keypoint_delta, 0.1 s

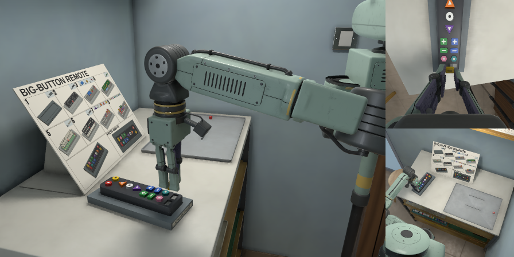R -43 326 586, 1 100 1, 44 -1 90, 18. Camera 419, 0 34 94, 100 0 0

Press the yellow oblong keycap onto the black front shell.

R496514488503500505497500492
